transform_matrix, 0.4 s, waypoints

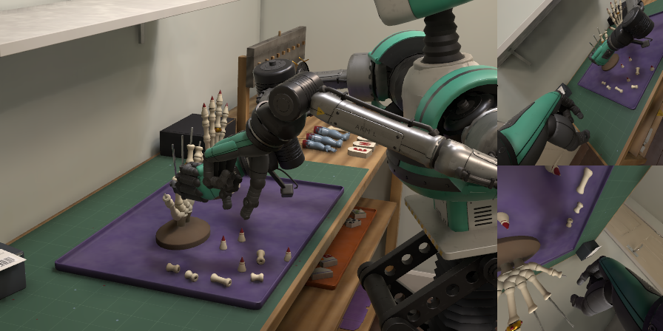R 534 -73 170, 75 -65 -8, 53 68 -50, 10, tips 15 29 124, 15 65 125, 6 43 73, -10 40 65, -21 39 59. L 441 263 244, 7 -2 -100, -65 76 -7, 13, tips 15 -27 125, 15 -66 126, 6 -44 74, -10 -41 66, -22 -39 60. Base. Camera 489 1299 644, -6 -95 -31, -100 5 3
right matrix: -0.382 0.535 0.753 0.534 -0.333 0.681 -0.652 -0.073 -0.862 -0.500 -0.082 0.170; gripper: 0.010; thumb: 0.015 0.029 0.124; index: 0.015 0.065 0.125; middle: 0.006 0.043 0.073; ring: -0.010 0.040 0.065; little: -0.021 0.039 0.059
left matrix: -0.755 -0.652 0.074 0.441 -0.655 0.756 -0.023 0.263 -0.041 -0.066 -0.997 0.244; gripper: 0.013; thumb: 0.015 -0.027 0.125; index: 0.015 -0.066 0.126; middle: 0.006 -0.044 0.074; ring: -0.010 -0.041 0.066; little: -0.022 -0.039 0.060
base: 0.000 0.000 0.000

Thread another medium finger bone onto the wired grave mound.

right matrix: -0.501 0.655 0.566 0.534 0.119 0.699 -0.705 -0.077 -0.857 -0.286 -0.428 0.217; gripper: 0.011; thumb: 0.015 0.028 0.124; middle: 0.006 0.044 0.074; little: -0.021 0.039 0.060
left matrix: -0.968 -0.238 0.082 0.430 -0.243 0.969 -0.052 0.177 -0.067 -0.071 -0.995 0.160; index: 0.015 -0.067 0.126; middle: 0.006 -0.043 0.074; ring: -0.010 -0.040 0.066; little: -0.021 -0.039 0.060
base: 0.000 0.000 0.001
